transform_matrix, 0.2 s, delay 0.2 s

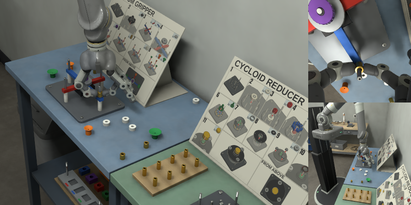R 471 54 68, 5 -1 -100, 99 -17 5, 12, tips 0 -19 157, 30 103 173, 0 16 160, -30 103 172. Camera 224 -1316 962, 25 80 -55, 96 -27 5
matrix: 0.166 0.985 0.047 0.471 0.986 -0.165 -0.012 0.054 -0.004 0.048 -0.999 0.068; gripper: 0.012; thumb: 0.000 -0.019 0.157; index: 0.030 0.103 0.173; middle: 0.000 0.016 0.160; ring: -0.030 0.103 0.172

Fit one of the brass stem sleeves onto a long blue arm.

matrix: 0.167 0.985 0.046 0.471 0.986 -0.166 -0.011 0.054 -0.003 0.048 -0.999 0.066; thumb: 0.000 -0.020 0.157; index: 0.030 0.103 0.172; middle: 0.000 0.017 0.160; ring: -0.030 0.102 0.173
